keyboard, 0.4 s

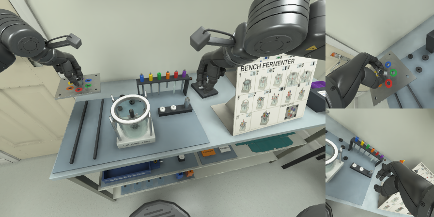R 136 247 319, 0 100 0, -13 0 99, 19, tips 15 30 125, 23 63 125, 6 64 126, -10 40 66, -21 39 60. L -322 303 411, 0 100 0, 22 0 -98, 18, tips 17 -31 123, 24 -65 125, 6 -63 124, -10 -43 56, -22 -42 51. Base. Head -13 41. Camera 1302, 2 74 67, 100 -3 0

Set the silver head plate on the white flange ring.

L> d75 r33 s38 x15
